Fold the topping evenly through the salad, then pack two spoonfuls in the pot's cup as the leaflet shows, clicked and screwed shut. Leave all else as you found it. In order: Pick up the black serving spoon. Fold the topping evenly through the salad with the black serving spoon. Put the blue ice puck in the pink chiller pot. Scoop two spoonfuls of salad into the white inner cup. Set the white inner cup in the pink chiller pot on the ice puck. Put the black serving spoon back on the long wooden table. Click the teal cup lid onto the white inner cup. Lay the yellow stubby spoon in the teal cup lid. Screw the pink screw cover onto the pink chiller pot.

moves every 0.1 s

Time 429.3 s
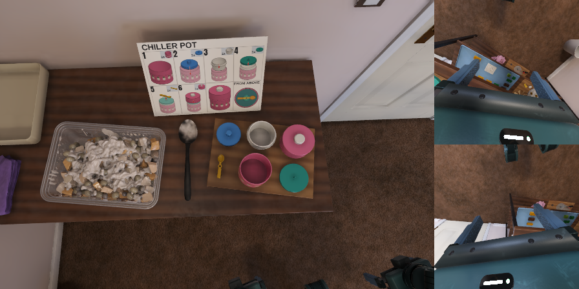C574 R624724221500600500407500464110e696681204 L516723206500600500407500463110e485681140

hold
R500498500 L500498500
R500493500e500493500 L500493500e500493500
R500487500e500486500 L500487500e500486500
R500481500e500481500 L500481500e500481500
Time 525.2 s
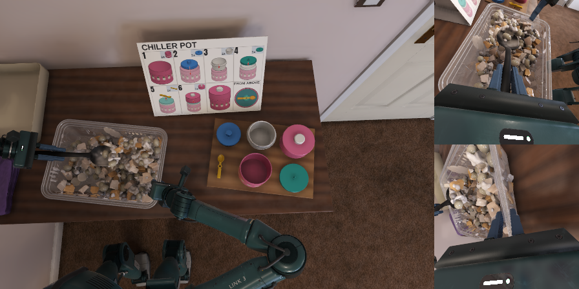C574 R450743285448577537581558493017e542676233 L372728305581558502502501400019e298697235

L454500470500498500500
L455498471501498502500
L459494475505500505500
L477485488515507513500
L498476502524515522500
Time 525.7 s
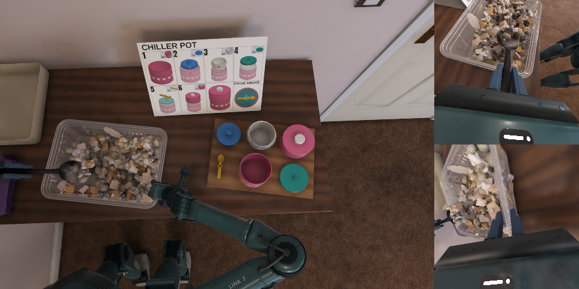C574 R450743285448577537581558493017e542676234 L351725292575566508500512401019e287691216

L513471506529518527500
L518471503530518526500
L519474498528517524500e502485508
L519478496524515521500
L516485495518512515500
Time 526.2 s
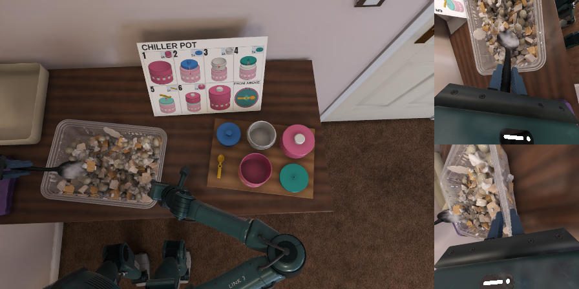C574 R450743285448577537581558493017e542676234 L359711292545585528459547422019e288684222

L511492495512508510500
hold
L502499499501501501500
L500500500
hold
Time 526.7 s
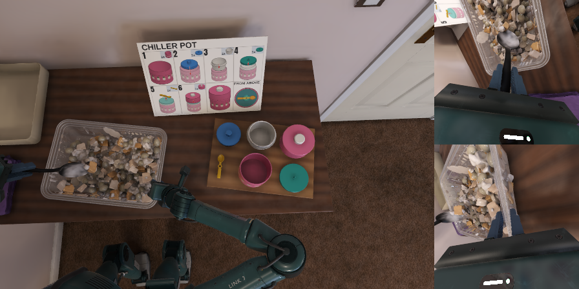C574 R450743285448577537581558493017e542676234 L363708291537585537445552434019e289683223

L499500500500500500500
hold
L504498504498498501500
L512496511495494503500
L522494520491490506500
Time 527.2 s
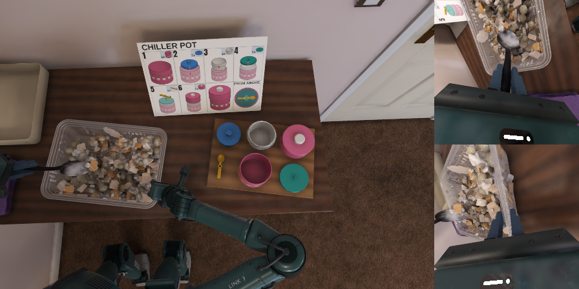C574 R450743285448577537581558493017e542676234 L365707293534588535447548430019e292682229

L530492529486486508500
L535490536484483510500
L538490539484482510500e568473556
L536493537485483509500
L530496533487485508500
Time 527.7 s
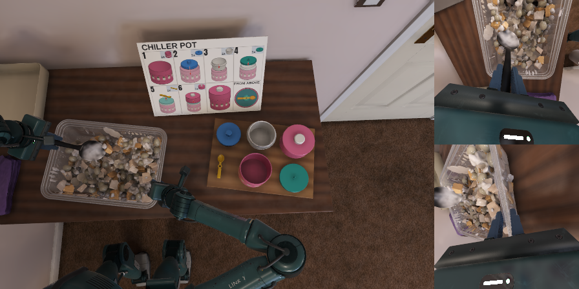C574 R450743285449577538581558493017e542676234 L384703312510599513466515407019e323671259

L527499530488487506500
L524509524491490504500
L521519518493493501500
L515527510496496498500
L511530503498498495500
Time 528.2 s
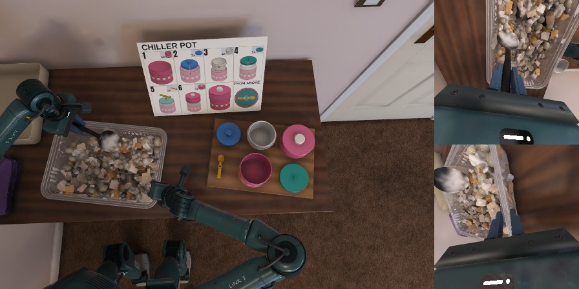C574 R450743285449577538581558493017e542676234 L396708323503600497482497402019e349671267

L507532500499499492500
L505532500499500488500
L500532500497500480500
L497531500495500472500
L495529501494499468500
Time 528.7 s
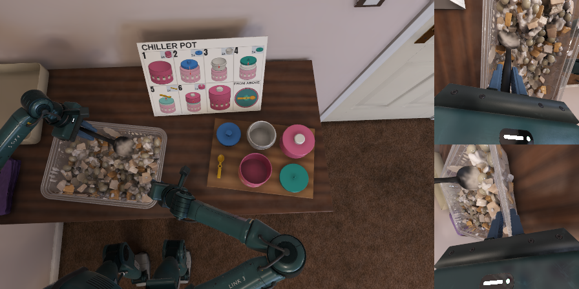C574 R450743285448577537581558493017e542676234 L398727323533594491481497402019e339686265

L496524501493498467500
L496517502492497469500
L495510502493498473500
L491501501495499479500
L487492501497499484500
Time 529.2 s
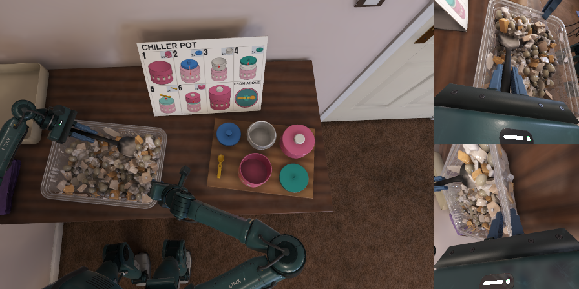C574 R450743285448577537581558493017e542676234 L394735324575563482482494402019e334701261

L481485501498499490500
L476482499
L476486488499497499500
L479493474500495499500
L480498466500494499500
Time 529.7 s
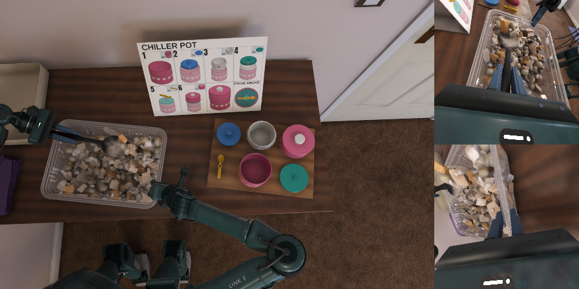C574 R450743285448577537581558493017e542676234 L383729319581556486487494401019e320704254

L480498459499492500500
L480499451499491501500
L479498447502491502500
L481496449505493504500
L491487467513501511500
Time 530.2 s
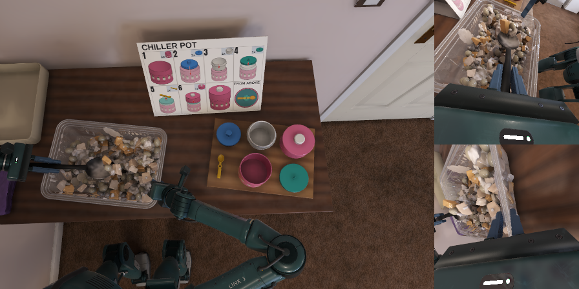C574 R450743285448577537581558493017e542676233 L372727293580559501503498400019e294705226

L503477491523511520500
L513471503529517525500
L518471503530519526500
L519474499528517524500
L519478496525515521500
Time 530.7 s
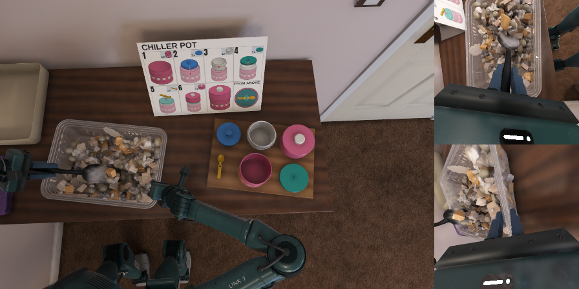C574 R450743285448577537581558493017e542676234 L378713291550584520467540414019e297694235

L516484494519512516500
L511490495513508511500
L506496497507504505500
hold
hold
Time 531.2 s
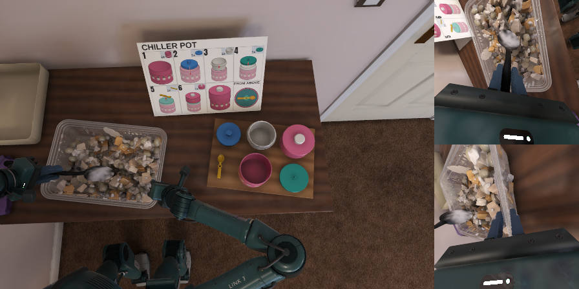C574 R450743285448577537581558493017e542676234 L384708289538586533449550430019e300690240

R499499500501498499525 L498496503496497502500
R500498499 L497492506493492504500
R507492495 L496489509490488505500
R513482490 L494486511487485506500
R515469488 L494483512485482508500
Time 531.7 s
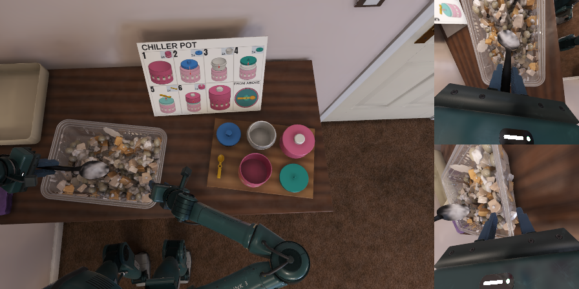C574 R451740283448577537582557495042e545676228 L382705292529592526457537418019e307685247

R517462490500500499500 L494482513484481508500
R525471506498497495500e505501482 L495483512484482507500e520464514
R534484524496495490500e500492499 L495485510486484506500e515459507
R540496536495493487500e495487513 L496488509491488505500e511468503
R543503541495493486500e492487521 L497492506494493503500e509481502
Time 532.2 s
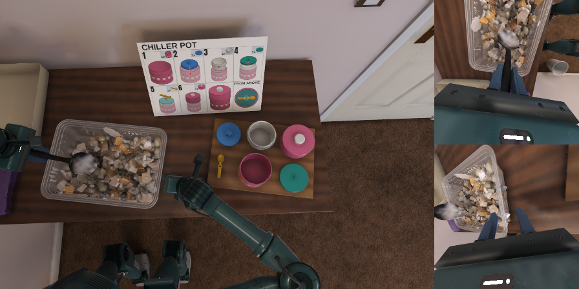C574 R468727289457585531589546498042e547674222 L379696298511599504485505401019e317668254

R544507542494493485500 L498496503497496502500e505489501
R544507543494492485500
R544507543494492486500 L500500500
R545506543494492486500
R545506542494492485500
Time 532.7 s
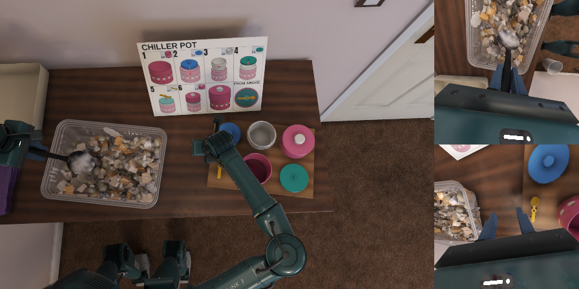C574 R493730312477596514597522508042e539668238 L379695299509600501489502401019e318665255

R544506542493492486500
R541506539494493487500
R536505535495494488500
R527504526496495491500
R518503517498497494500
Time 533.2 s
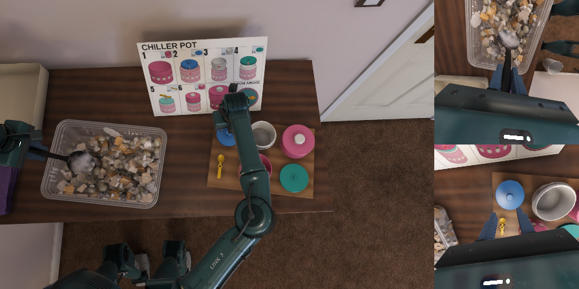C574 R513733331496600501598503519042e523668257 L379695299509600501489502401019e318665255

R510502509499499496500
R504501503
hold
hold
R499510499
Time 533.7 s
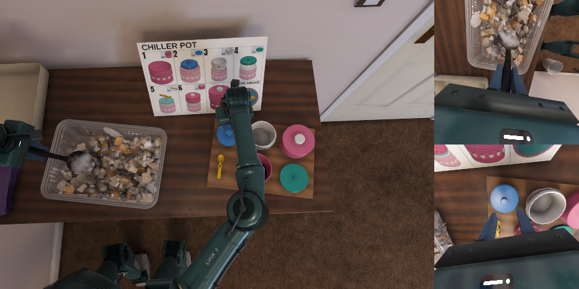C574 R515734334500600500598500520042e520669259 L379695299509600501488502401019e318665255

R498521499
R496531499e499509501
R495535499e497511504
R496532499
R498527499
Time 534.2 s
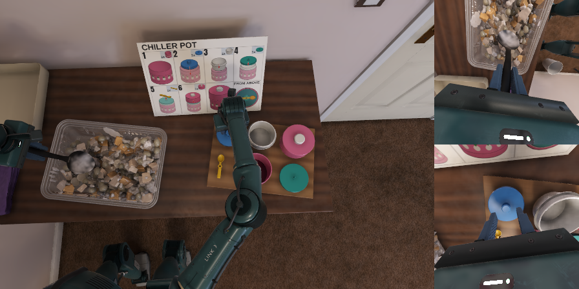C574 R513749333500600500598500520042e519675261 L379695299509600501489502401019e318665255

R499522500
R499517500
R499509501
R500503500
hold
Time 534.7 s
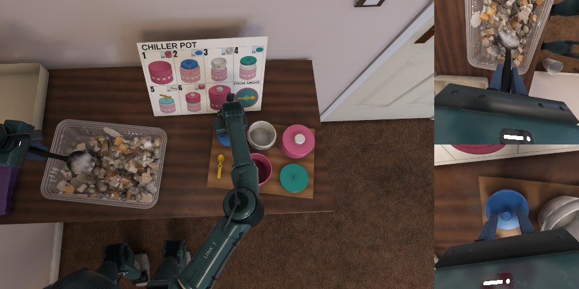C574 R513757333500600500598500520042e518678261 L379695299509600501488502401019e318665255

R501500500500500500460
R501500500500500500460
R500500500500500500461
hold
hold
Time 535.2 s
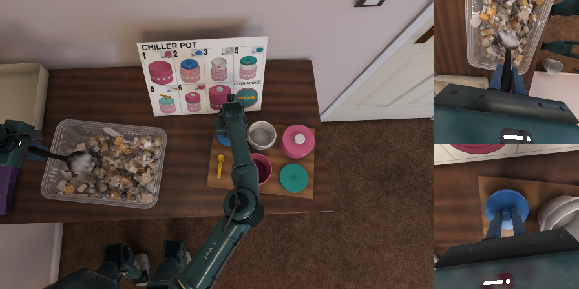C574 R513757333500600500598500520022e518678261 L379695299509600501488502401019e318665255

hold
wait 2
R500488500
R500474500
R500460499
R500452498
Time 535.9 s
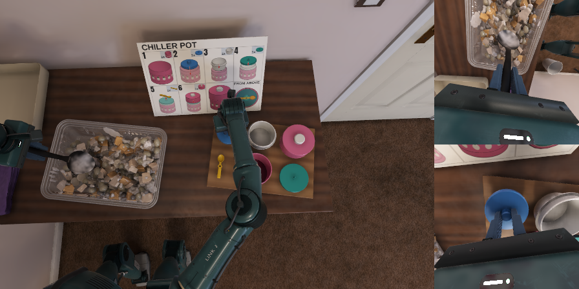C574 R513749333500600500598500520021e520674260 L379695299509600501488502401019e318665255

R504451493
R509457485
R517474472
R524491460e534492462
R528500455
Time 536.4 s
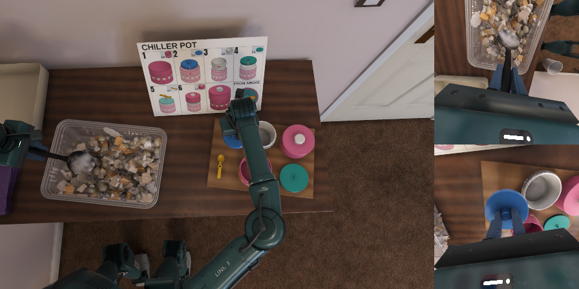C574 R520729321500600500598500520021e532665247 L379695299509600501488502401019e318665255

R527502455
R526502456
R524502459
R520502467
R514501477
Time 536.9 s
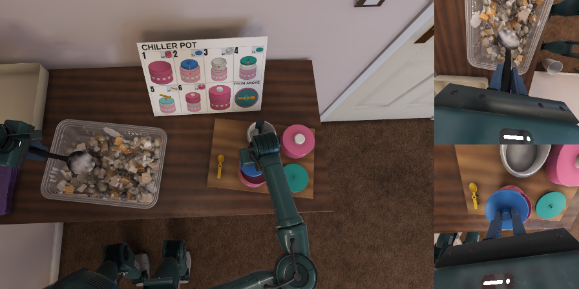C574 R533730299500600500598500520021e546671225 L379695299509600501488502401019e318665255

R507500489
hold
hold
R501510501
R502520501
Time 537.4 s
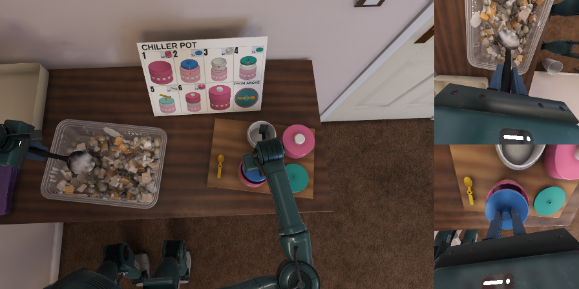C574 R535731296500600500598500520021e547673222 L379695299509600501489502401019e318665255

R501528501
R500531501
R500532501
R500530501
R500525500
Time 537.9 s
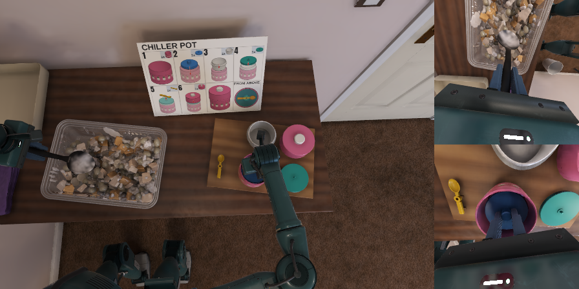C574 R536748297500600500598500520021e546675224 L379695299509600501488502401019e318665255

R500518500e500507502
R500513500
R500511499
R499506500
hold
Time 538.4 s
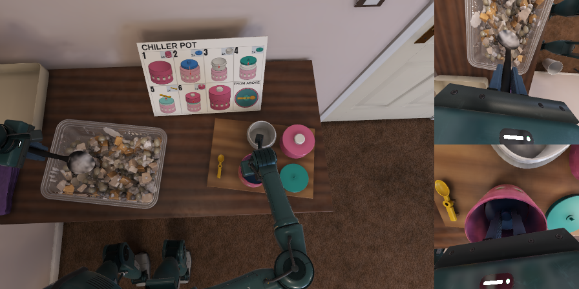C574 R536755296500600500598500520021e546677226 L379695299509600501488502401019e318665255

hold
hold
R500500500500500500517
hold
hold
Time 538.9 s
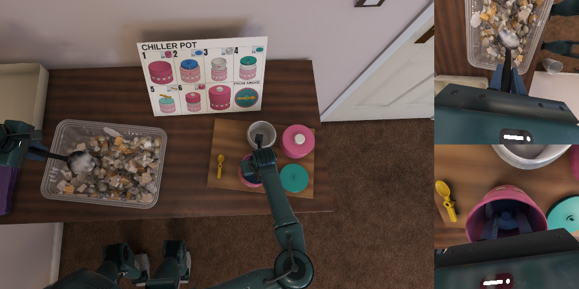C574 R535755297500600500598500520038e546677226 L379695299509600501488502401019e318665255

hold
R500494499
R500483499
R500471500
R501461500
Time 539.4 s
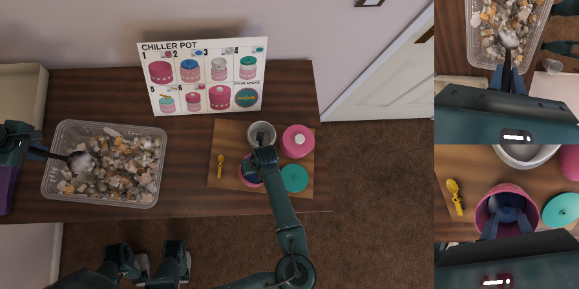C574 R535748296500600500598500520038e546677224 L379695299509600501488502401019e318665255

R501457504502497501500
R502459510504494504500
R504473522509487509540
R506493538517478515540
R508506547522474517540
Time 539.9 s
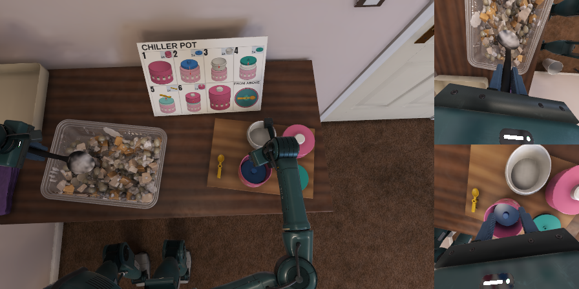C574 R538733309481597517589510545055e546675224 L379695299509600501488503401019e318665255

R509508548524474516540
R508507544524477513540
R507506537522481510540
R505504528518486508533
R503503519513491505500
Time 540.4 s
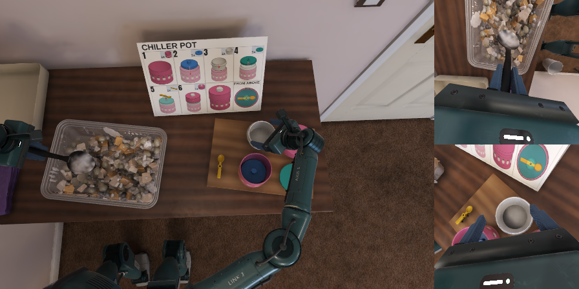C574 R541736327453580537566504575095e540681237 L379695299509600501488503401019e318665255

R502502511508494503500
hold
hold
hold
hold
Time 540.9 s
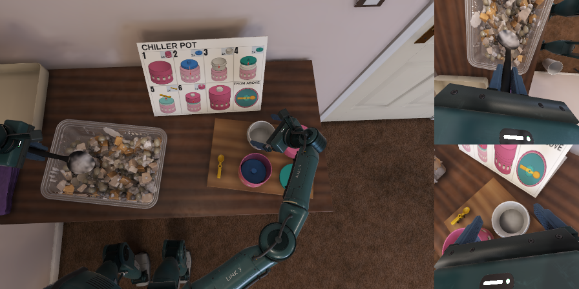C574 R542736330449576540562500579110e538683241 L379695299509600501489502401019e318665255

R500510501
R500518501
R500520501
R501518500
R500515500
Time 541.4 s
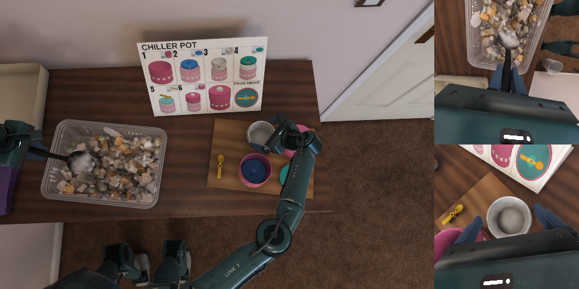C574 R542745330449577540561500579110e537686243 L379695299509600501488502401019e318665255

R500513500
R500508500
R500503500e499498502
hold
hold
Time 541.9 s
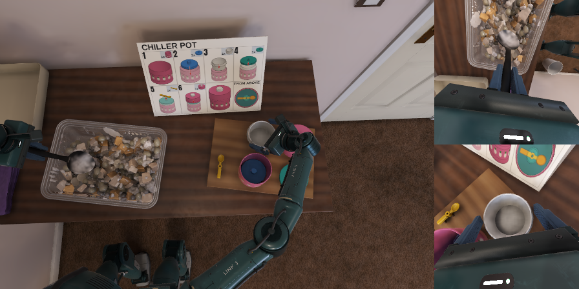C574 R542748330449577540562500579110e536687244 L379695299509600501488502401019e318665255

hold
R500500500500500500460
R500500500500500500460
R500500500500500500460
R500500500500500500460
R500500500500500500490
R500500500500500500490
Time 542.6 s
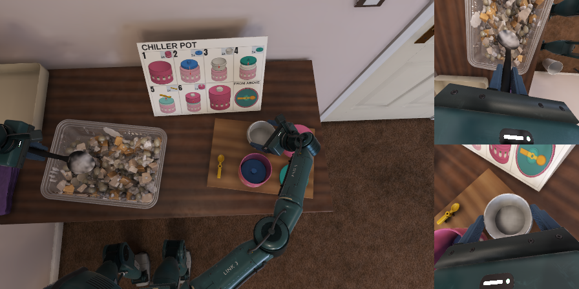C574 R542748330449577540562500579097e536687244 L379695299509600501488502401019e318665255

R500498500500500500490
R500487500
R500474500
R500461499
R498453498
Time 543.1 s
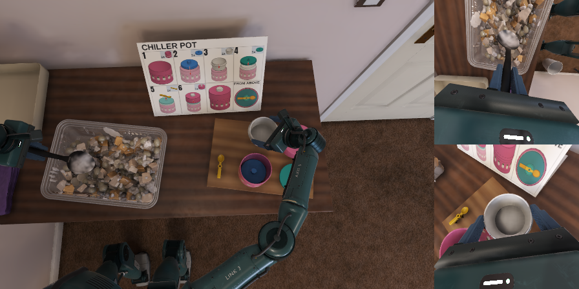C574 R542735330450577540562500579097e538683241 L379695299509600501488502401019e318665255

R487455494
R474463489
R461479484
R451494480
R445500477
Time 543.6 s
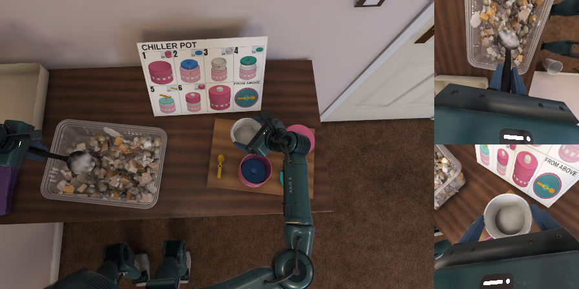C574 R523722323450577540562499578097e545677227 L379695299509600501488502401019e318665255

R442500476499499501500
R440500476e504498485
R440500476
R441500476500499500500 L500500500
R441501476
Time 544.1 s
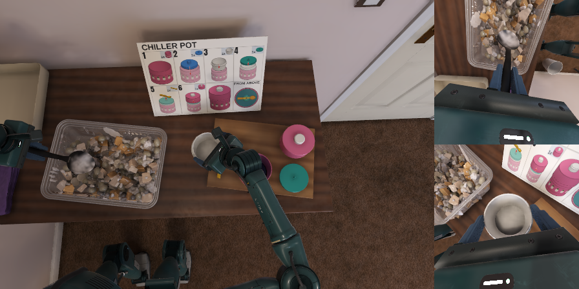C574 R490722310450577540561499579097e548677219 L379695299509600501488502401019e318665255

R442500476
R442500476
R445500477
R449500479e491491521
R460500484e490488520
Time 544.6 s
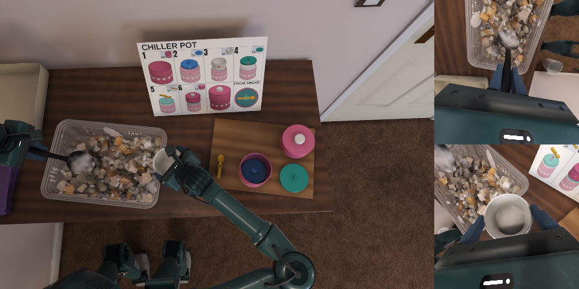C574 R460721298449576540561499579097e545675226 L379695299509600501488502401019e318665255

R472500488499499500500e493492515
R485500493
hold
hold
hold
hold
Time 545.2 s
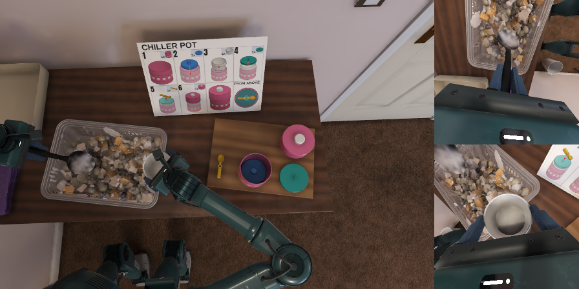C574 R455721296449577539560500580097e543672231 L379695299509600501488502401019e318665255

R501507502 L512504504499499501500e510491504
R502513504 L525508508499497503500e523487510
R502514503 L538512511499496506500e537492517
R501512501 L543516512499495506500e544498519
R500511500 L535521509499496503500
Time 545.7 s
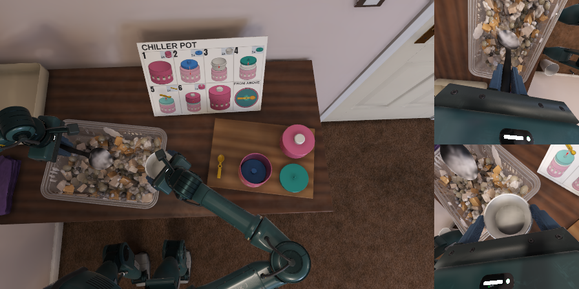C574 R455727297448576539560500580097e543674232 L396701304501600499495499400019e333662261

R501512500 L523525505500498499500
R500511500 L514529502500499496500
L510533500500500494500
L507534500499500492500
L504534500499500488500
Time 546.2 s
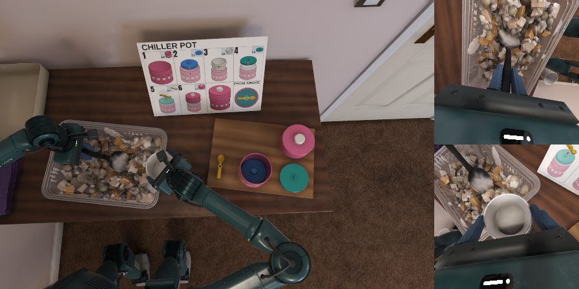C574 R455728297448576539560500580097e543674231 L402718304512599498496499400019e335671264

L497533500499500479500e465539490
L492534499497499471500
L494534498496498468500
L501533497495498469500
L504528498494499469500
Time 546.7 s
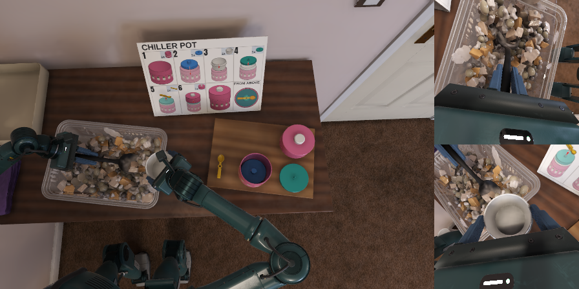C574 R455728297448576540560500580097e543674231 L399734304559580495498495400019e316694254

L503524499494499470500
L500515500496499473500
L497506501497499477500
L493495502498499483500
L487486502499500489500
